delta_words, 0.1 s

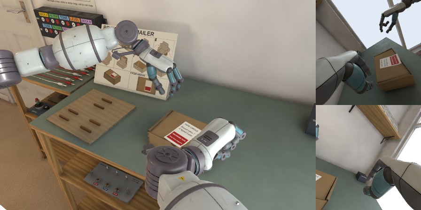R 159 517 502, 51 77 39, 61 -64 46, 10, tips 21 37 153, 23 79 155, 9 54 93. L -1 545 830, 17 98 -6, -90 18 41, 21, tips 21 -37 153, 30 -78 154, 6 -79 155. Base. Camera 710, -4 59 81, 100 6 0

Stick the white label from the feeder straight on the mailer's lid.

R left 7 down 4 away 4 tipnear 1 cw 1 open 1t500499500i499501500m500500499 L left 1 down 5 near 5 cw 1 open 1t500501500i500498500m500499500 B500500500
